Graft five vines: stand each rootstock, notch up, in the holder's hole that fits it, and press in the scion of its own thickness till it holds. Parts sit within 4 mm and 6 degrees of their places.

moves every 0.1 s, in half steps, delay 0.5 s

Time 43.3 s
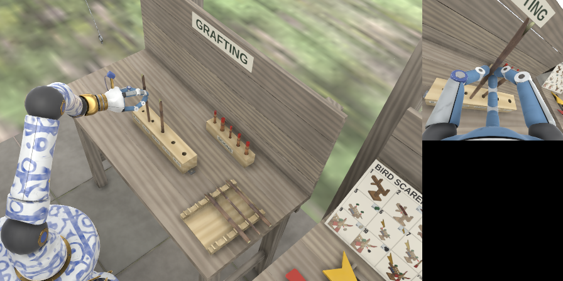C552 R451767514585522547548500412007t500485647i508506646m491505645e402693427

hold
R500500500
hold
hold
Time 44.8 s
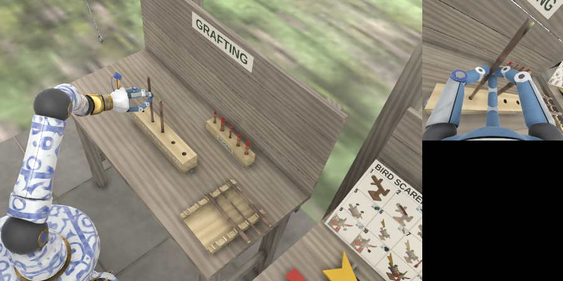C552 R454773517586523545546504411007t500485647i508506646m491505645e404700432

R500536500
R500530498
R500520498
R500510500
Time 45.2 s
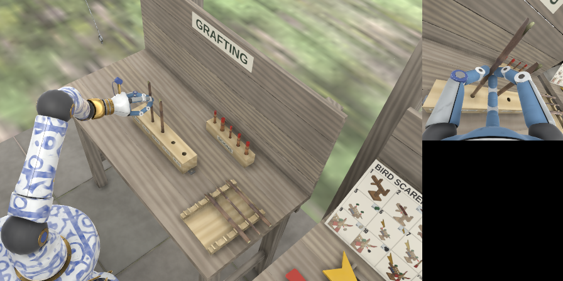C552 R454780517586523545546504411007t500485647i508506646m491505645e404704435

R500506500
hold
hold
Rt500507496i498495498m499497500
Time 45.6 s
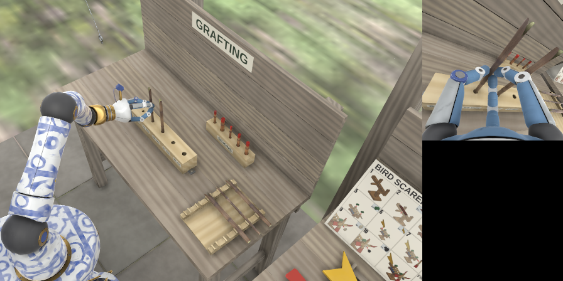C552 R454787517586523545546504411007t500485647i508506646m491505645e404709438

Rt500502499i500498499m500499500
Rt500499500i501500500m499500500
Rt500499500i501501500m498501500
Rt500499500i502501500
Rt500498500i502501500m497502500
Rt500495500i507503500m494503501
Rt500494499i509504500m492504501
Ri508503501m493503502
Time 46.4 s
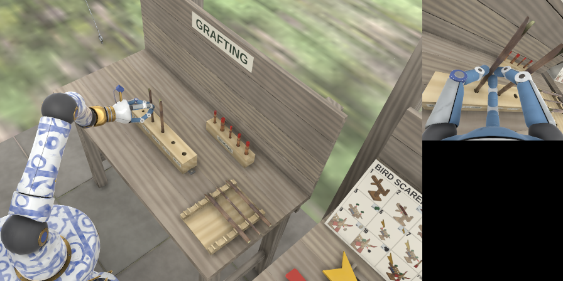C552 R454788517586523545546504411009t500484647i509507646m492506644e404710438

Rt500498500
R498496498t500498500i504501501m496502501
R488484493t500493500i507504500m492505500
R479472487498500500500i507504500
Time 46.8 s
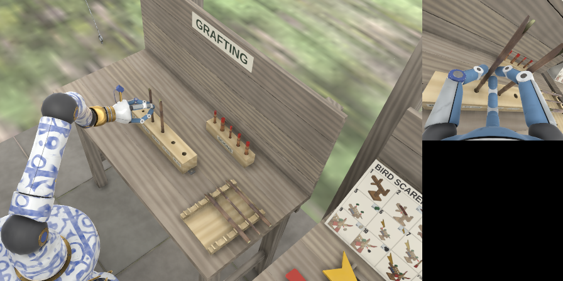C552 R454788517586523545546504411015t500481647i511508646m488507644e404710438

R477462471490492497500
R482460457484484497500
R505474444478480495500m499501501
R527492437474476493500
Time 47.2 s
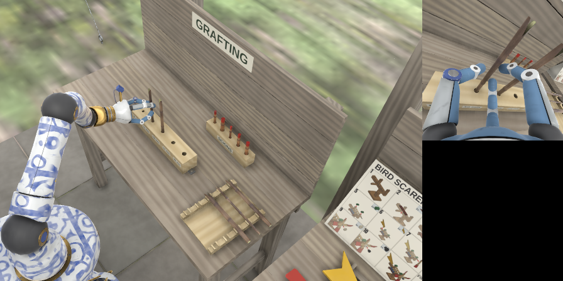C552 R454788517586523545546504411028t500477647i519511647m482510646e404710438

R543506436472476495500
R554514433470478494500
R556518431470478494500
R558518429470478492500
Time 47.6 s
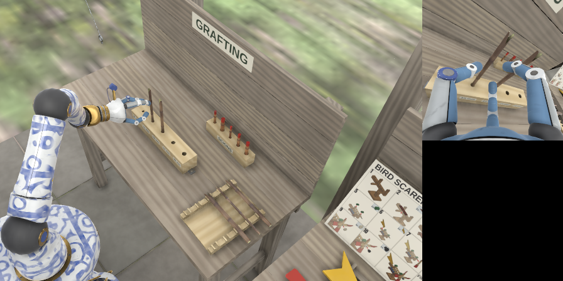C552 R449781511583525549552497414043t500470646i526515647m475515646e403700432

R558518431470480492500
R557518435470480494500
R555518435470480494500
R555518435468480494500
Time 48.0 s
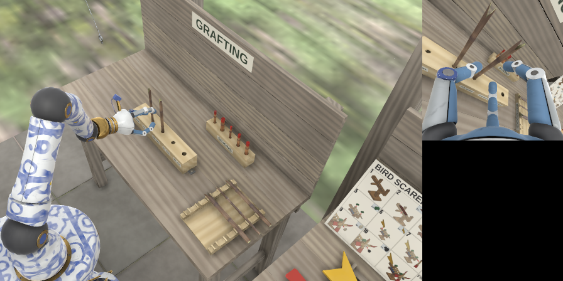C552 R457781497575532558565477428044t500470646i526515647m474515647e408690422

R553516437468480494500
R553516437468480496500
R553516439468482496500
R553516441468482496500
